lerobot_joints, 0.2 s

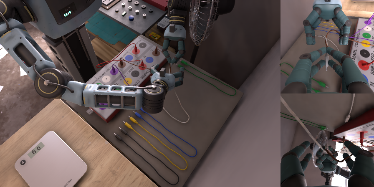R joints 67 13 -69 53 -58 74 -3, 529 69 132, -27 82 -50, -91 -39 -15, 85, tips 19 -51 131, 19 50 131, -19 50 131, -19 -50 131. L joints 91 66 -105 116 -82 29 -119, 505 122 140, 38 -65 -66, -91 -39 -15, 0, tips 19 3 132, 19 -8 132, -19 -13 130, -19 10 131. Torso joints 734. Base. Camera 745 -328 751, -34 35 -87, 77 64 -4
{"right_j1.pos": 67.0, "right_j2.pos": 12.8, "right_j3.pos": -68.5, "right_j4.pos": 52.6, "right_j5.pos": -58.1, "right_j6.pos": 73.9, "right_j7.pos": -2.6, "right_grip.pos": 76, "right_thumb_x.pos": 18.6, "right_thumb_y.pos": -50.7, "right_thumb_z.pos": 131.1, "right_index_x.pos": 18.6, "right_index_y.pos": 50.1, "right_index_z.pos": 131.3, "right_middle_x.pos": -18.6, "right_middle_y.pos": 50.0, "right_middle_z.pos": 131.1, "right_ring_x.pos": -18.6, "right_ring_y.pos": -50.0, "right_ring_z.pos": 131.1, "left_j1.pos": 91.1, "left_j2.pos": 65.8, "left_j3.pos": -105.2, "left_j4.pos": 115.8, "left_j5.pos": -82.3, "left_j6.pos": 28.9, "left_j7.pos": -119.4, "left_grip.pos": 0, "left_thumb_x.pos": 19.0, "left_thumb_y.pos": 3.0, "left_thumb_z.pos": 131.8, "left_index_x.pos": 18.6, "left_index_y.pos": -8.0, "left_index_z.pos": 132.3, "left_middle_x.pos": -18.6, "left_middle_y.pos": -12.6, "left_middle_z.pos": 130.5, "left_ring_x.pos": -18.6, "left_ring_y.pos": 9.8, "left_ring_z.pos": 130.6, "t1.pos": 734.0, "forward.pos": 0.0, "left.pos": 0.0, "turn_left.pos": 0.0}

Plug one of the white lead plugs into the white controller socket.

{"right_j1.pos": 67.0, "right_j2.pos": 12.8, "right_j3.pos": -68.5, "right_j4.pos": 52.7, "right_j5.pos": -58.1, "right_j6.pos": 73.8, "right_j7.pos": -2.5, "right_grip.pos": 76, "right_thumb_x.pos": 18.6, "right_thumb_y.pos": -50.9, "right_thumb_z.pos": 131.1, "right_index_x.pos": 18.6, "right_index_y.pos": 50.4, "right_index_z.pos": 131.2, "right_middle_x.pos": -18.6, "right_middle_y.pos": 50.3, "right_middle_z.pos": 131.1, "right_ring_x.pos": -18.6, "right_ring_y.pos": -50.4, "right_ring_z.pos": 131.0, "left_j1.pos": 91.0, "left_j2.pos": 65.8, "left_j3.pos": -105.2, "left_j4.pos": 115.8, "left_j5.pos": -82.2, "left_j6.pos": 29.0, "left_j7.pos": -119.5, "left_grip.pos": 0, "left_thumb_x.pos": 19.0, "left_thumb_y.pos": -5.3, "left_thumb_z.pos": 128.5, "left_index_x.pos": 18.6, "left_index_y.pos": 7.0, "left_index_z.pos": 126.3, "left_middle_x.pos": -18.6, "left_middle_y.pos": -3.7, "left_middle_z.pos": 127.5, "left_ring_x.pos": -18.6, "left_ring_y.pos": 0.8, "left_ring_z.pos": 126.6, "t1.pos": 734.0, "forward.pos": -0.1, "left.pos": 0.0, "turn_left.pos": 0.0}
